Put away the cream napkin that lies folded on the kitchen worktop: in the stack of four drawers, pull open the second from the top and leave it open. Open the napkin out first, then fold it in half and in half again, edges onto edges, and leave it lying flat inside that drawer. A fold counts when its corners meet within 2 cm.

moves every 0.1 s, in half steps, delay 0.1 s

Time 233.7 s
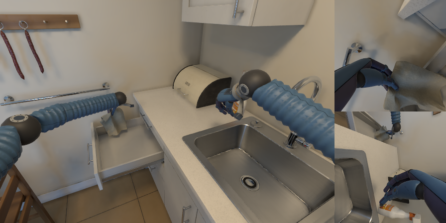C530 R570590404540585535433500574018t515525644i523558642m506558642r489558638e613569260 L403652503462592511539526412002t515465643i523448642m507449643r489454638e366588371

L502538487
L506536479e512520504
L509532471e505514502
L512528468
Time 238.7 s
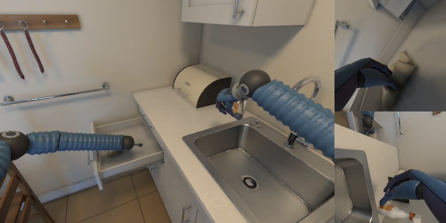C530 R570590404540585535433500574018t515525644i523558642m506558642r489558638e613569260 L421697461469593519539531413002t515465643i523448642m507449643r489454638e351604367

L499498498
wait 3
L499494498t501494500m499502499r501500500
L501494496t500498500i500503499r500498500
Lt500504500i500498499m500497499r500492500
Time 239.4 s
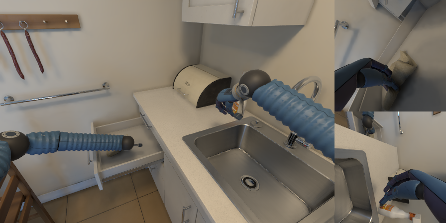C530 R570590404540585535433500574018t515525644i523558642m506558642r489558638e613569260 L421697461469593519539531413002t515465644i523448642m506449643r489454638e351604367

L501496496t500503500i500500499m500500499r500494500
L500494494t500507501i500497500m500496500r500493500
L502494493t500504500i500499500m500499500r500498500
Lt500505500i500496500m500496500r500496500
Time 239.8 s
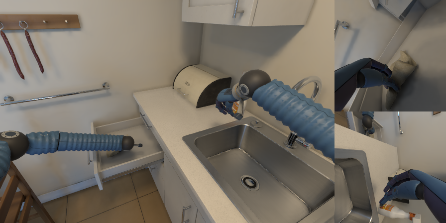C530 R570590404540585535433500574018t515525644i523558642m506558642r489558638e613569260 L421697460469593519539531413007t515469644i523447642m506447642r490447638e350604367

L501496496t500502500i500498500m500498500r500498500
L501494496t500505500i500495500m500495500r500495500
L502492495t500502500i500499500m500499500r500498500
L502484495t500505500i500496500m500496500r500496500e510494503
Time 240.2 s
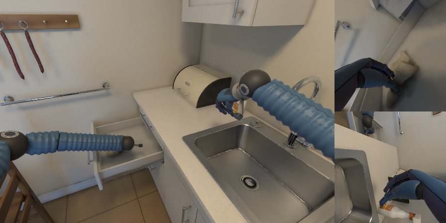C530 R570590404540585535433500574018t515525644i523558642m506558642r489558638e613569260 L422696460469593519539531413015t515473644i523443642m506443642r489443638e350604367

L502476495t500507500i500494500m500494500r500494500e508490504
L504468494t500510500i500490500m500490500r500491500e505490502
L504470492t500512499i500489500m500489500r500489500e505494502
L503466497e503490501
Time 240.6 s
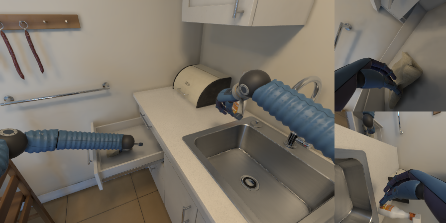C530 R570590404540585535433500574018t515525644i523558642m506558642r489558638e613570260 L422693459469593519539531413029t515480644i523436642m506436642r489435638e350601367

L501464497499500498500e500490500
L496456501498502494500t500503500e491486499
L493446504497502491500t500498500i500501500m500502500r500502500
L488444508496502489500t500499500m500501500r500504500
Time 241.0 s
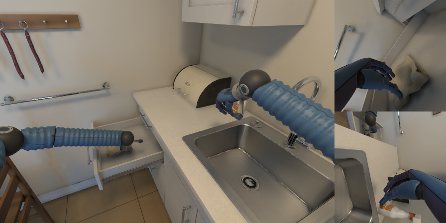C530 R570589405540585535433500574018t515525644i523558642m506558642r489558638e613569260 L423685459471594519539530413044t515487644i523429642m506428642r489428638e347597367

L482442515495502487500t500495501
L471444520493502486500t500499500m500501500r500501500
L460448526492504484500i500499500m500499500r500501500e463482485
L454450533494504481500t500496500i500502500m500501500e463484485
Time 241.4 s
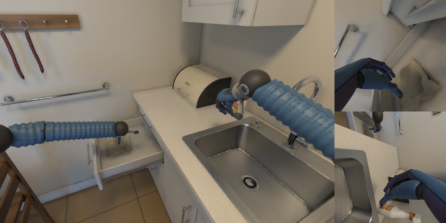C530 R570590404540585535433500574018t515525644i523558642m506558642r489558638e613570260 L419675462480597515540522411039t515484645i523430642m506430642r489431638e340594364

L452452533494502481500t500501500i500500501e465488484
L458464527494502483500t499500500m500500501
L470466523495502487500t500502500i500502500m500502500
L482480510t500501500
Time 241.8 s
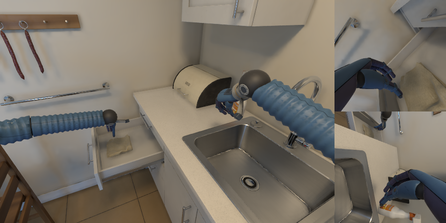C530 R570590404540585535433500574018t515525644i523558642m506558642r489558638e613569260 L411666468493599511540513409039t515484645i523430643m506430642r490432638e331590361

hold
L501496497
hold
hold
hold
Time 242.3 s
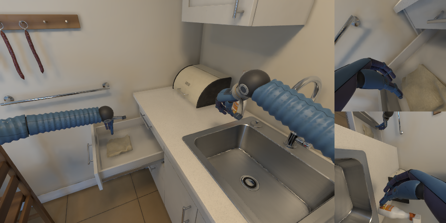C530 R570590405540585535433500574018t515525644i523558642m506558642r489558638e613569260 L408664470496599509540510409038t515485645i523432642m506432642r490432638e329590360

hold
L503494497
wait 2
L501496497
hold
L491496499500498500500t500497500i500503500m500503500r500504500
L475494502501496504500t500496500i500505500m500505500r500505500
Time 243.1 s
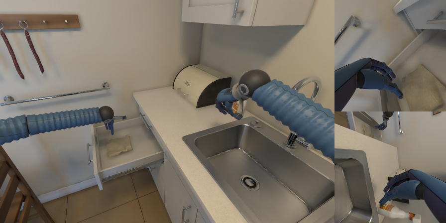C530 R570590404540585535433500574018t515525644i523558642m506558642r489558638e613569260 L409664470496599509540510409038t515485645i523432642m506432642r490432638e330590360

L454494507501492508500t500496500r500505500
L434492512502490512500t500499500i499500500m500499500e495498498
L420492515503488514500t500495500i500502499m500501499e492496496
L414490515503486516500t500499500i500501500m500501500e495496498
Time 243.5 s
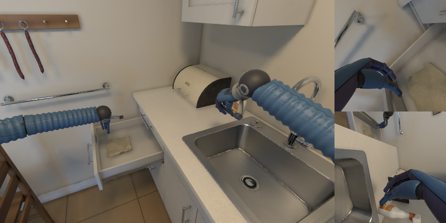C530 R570590404540585535433500574018t515525644i523558642m506558642r489558638e613570260 L400664472490599510544513411029t515481645i523437642m506436642r490438638e327590359

L414492515503486516500t500499500i500501500m500501500e495500498
L415492517503486516500t500494500i500503499m500502500e501504502
L416498514501486516500t500499500i500501501e500506500
L419498515503488516500t500496500i500502500m500501500e503506503
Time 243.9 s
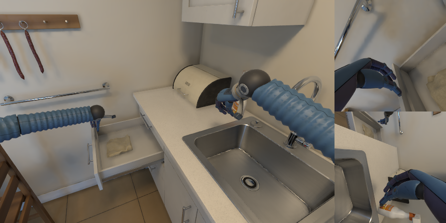C530 R570590404540585535433500574018t515525644i523558642m506558642r489558638e613570260 L381663475478597510551520416025t515478645i523438642m506437642r490438638e324589357

L424504511503488514500t500503500i500499501e503508501
L429510509502490512500e503512501
L437514509502490512500e508514504
L439518508501492510500e508516506
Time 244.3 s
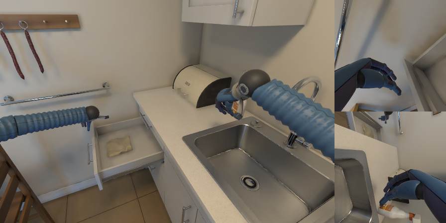C530 R570589404540585535433500574018t515525644i523558642m506558642r489558638e613569260 L364664478468594509556526421024t515477645i523439642m506438642r490438638e322589356

L440518510503492509500e508518506
L437520509503492509500e508518506
L439520508501492510500e513518508
L439518508501492510500e513518506
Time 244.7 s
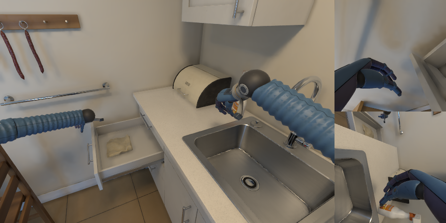C530 R570590404540585535433500574018t515525644i523558642m506558642r489558638e613570260 L350669481461592508559531425025t515478645i523438642m506438642r490438638e322592356

L439518508503492509500e513520508
L439522506503492509500e513522506
L445520506501492510500e518522509
L456512507501494508500e517520507
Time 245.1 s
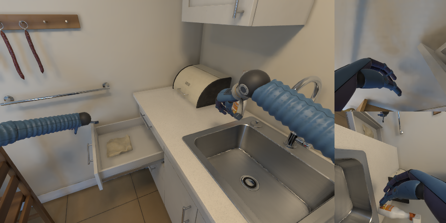C530 R570590404540585535433500574018t515525644i523558642m506558642r489558638e613570260 L336675483454589506561536429025t515478645i523438642m506438642r490438638e322595356

L471508502502496506500e515516507
L485500499
hold
hold
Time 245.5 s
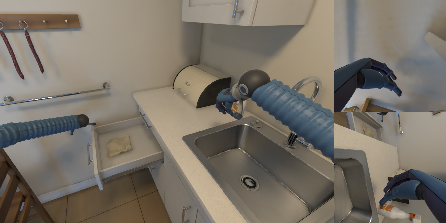C530 R570590405540585535433500574018t515525644i523558642m506558642r489558638e613570260 L329677484451587505562539432025t515478645i523438642m506438642r490438638e323597357

hold
L512482498499506498500
L525466498499514496500
L539448497500522494500
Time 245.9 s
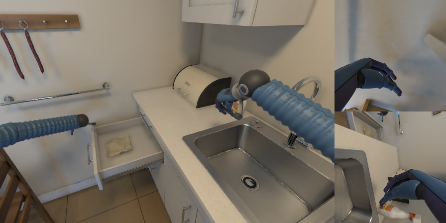C530 R570590405540585535433500574018t515525644i523558642m506558642r489558638e613570260 L330676484452587507560539430025t515478645i523438642m506438642r490438638e322596356

L551440500502528493500
L556444502501532491500e482476489
L561458505499534492500
L562472508499534492500
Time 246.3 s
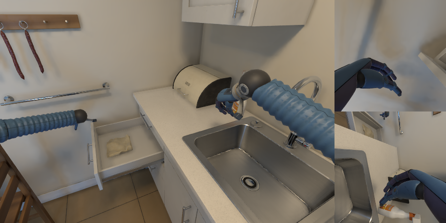C530 R570589404540585535433500574018t515525644i523558642m506558642r489558638e613570260 L342665485458590516546536419025t515478645i523438642m506438642r490438638e316591353

L563484512501534489500
L563490512501536489500
L561492513501536491500
L561494513501534491500e511500509
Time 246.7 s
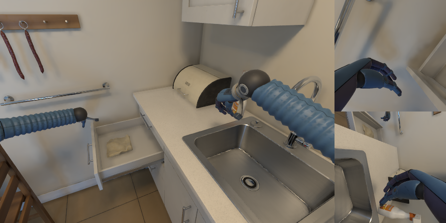C530 R570590405540585535433500574018t515525644i523558642m506558642r489558638e613570260 L355663489470592525526533409025t515478645i523438642m506438642r490438638e314590351

L562496515501534489500
L562502515501534489500
L561510517501534489500
L557520518501534491500
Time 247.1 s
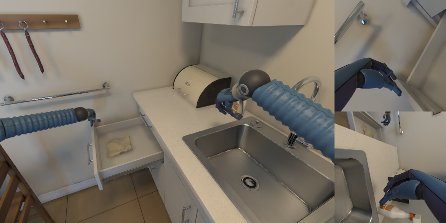C530 R570590404540585535433500574018t515525644i523558642m506558642r489558638e613570260 L369664493483593531505532406025t515478645i523438642m506438642r490438638e314590352

L551528520501532491500
L545536520499528492500e540516524
L541538522500526494500
L541540522502524493500
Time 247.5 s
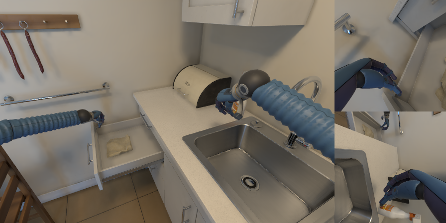C530 R570590405540585535433500574018t515525644i523558642m506558642r489558638e613570260 L380671498495594533486532406025t515478645i523438642m506438642r490438638e319593354

L539544521502524493500
L534536518500522494500
L525524512501516496500
L515508506501508497500
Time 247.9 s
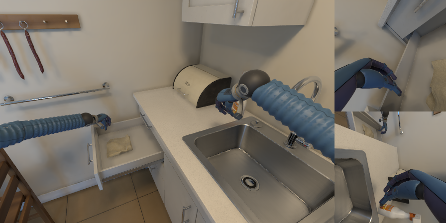C530 R570590405540585535433500574018t515525644i523558642m506558642r489558638e613570260 L388681502505594533472533410025t515478645i523438642m506438642r490438638e327596359

L506500500
hold
L501496496
hold
hold
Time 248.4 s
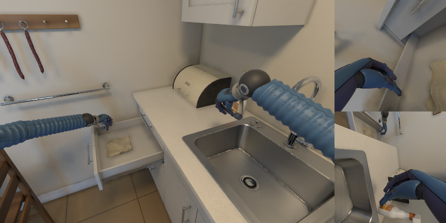C530 R570590404540585535433500574018t515525644i523558642m506558642r489558638e613570260 L390682503507594533470534411025t515478645i523438642m506438642r490438638e330596360

hold
L500496494
hold
hold
hold
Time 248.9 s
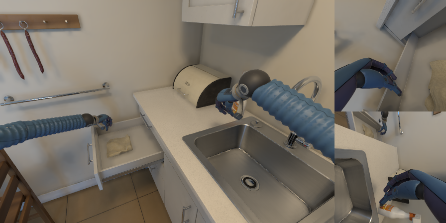C530 R570590404540585535433500574018t515525644i523558642m506558642r489558638e613570260 L389682503507594533470534411025t515478645i523438642m506438642r490438638e329596360

L504496494500496500500
L508500491499490503500
L510506486499480504500
L514508485500472506500
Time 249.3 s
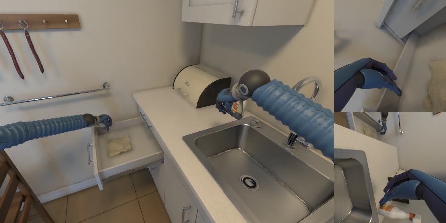C530 R570590404540585535433500574018t515525644i523558642m506558642r489558638e613570260 L390683502504594533474533409025t515478645i523438642m506438642r490438638e329597360

L513510483500466506500e525522511
L516508484500464506500
L517510482501464508500
L515516482499466509500
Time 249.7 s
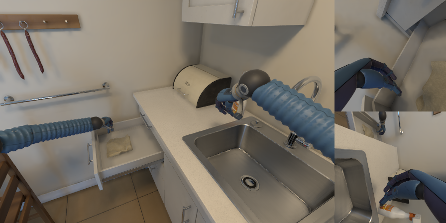C530 R570590404540585535433500574018t515525644i523558642m506558642r489558638e613570260 L392686499492594532496532405025t515478645i523438642m506438642r490438638e331601360

L512518485498472507500
L509522489499480504500
L504524492
L504522494
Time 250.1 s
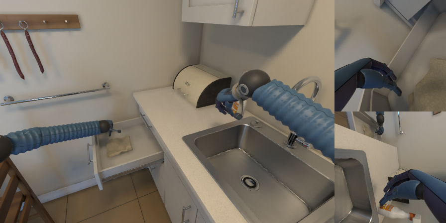C530 R570590405540585535433500574018t515525644i523558642m506558642r489558638e613570260 L394691497483594529512532406025t515478645i523438642m506438642r490438638e337605363

L499512498
hold
L499496498500498500500
hold
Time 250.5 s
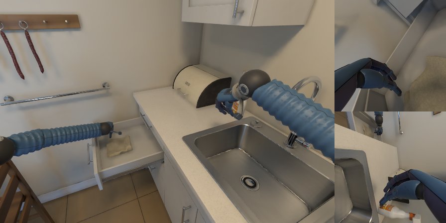C530 R570590404540585535433500574018t515525644i523558642m506558642r489558638e613570260 L394694497482594529512532406025t515478645i523438642m506438642r490438638e338607363

hold
L501494497
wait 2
L502494499
Le517500507
hold
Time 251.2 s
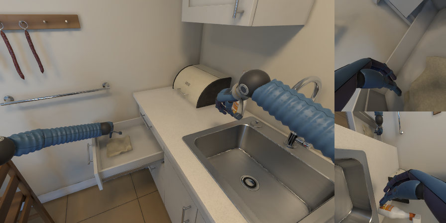C530 R570590404540585535433500574018t515525644i523558642m506558642r489558638e613570260 L394694497482594529513531406025t515478645i523438642m506438642r490438638e339607363

L499494498
hold
L500500500498500505500
L503508503492498513500
